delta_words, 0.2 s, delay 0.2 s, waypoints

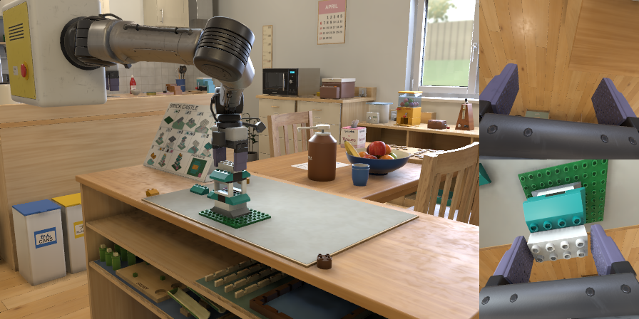R -28 259 1220, 1 100 0, 67 -1 -75, 73. L -548 80 1933, 0 100 0, 62 0 -78, 94. Base. Camera 413, 0 20 98, 100 1 0

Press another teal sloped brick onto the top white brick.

R up 10 tipaway 0 L right 0 B500500500
